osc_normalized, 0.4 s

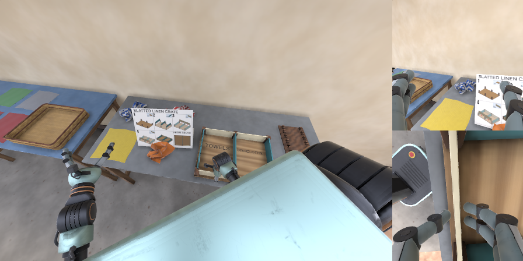R 290 -250 72, 3 -2 -100, 82 -57 4, 19, tips 0 -19 145, 12 17 146, -12 17 146. L 509 250 435, 99 -11 -5, -11 -98 -17, 126, tips 0 75 145, 12 -74 147, -12 -74 147. Base. Head -25 55. Camera 116 -30 903, 52 -24 -82, -42 -91 0

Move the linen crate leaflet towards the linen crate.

[0.000, 0.000, 0.028, 0.003, 0.007, 0.000, 0.61, 0.000, -0.016, 0.001, 0.000, 0.020, 0.000, 0.000, 0.020, 0.000, 0.000, 0.000, 0.000, 0.000, 0.000, 0.000, -1.00, 0.000, 0.000, 0.000, 0.000, 0.000, 0.000, 0.000, 0.000, 0.000, 0.000, 0.000, 0.000, 0.000, 0.000]
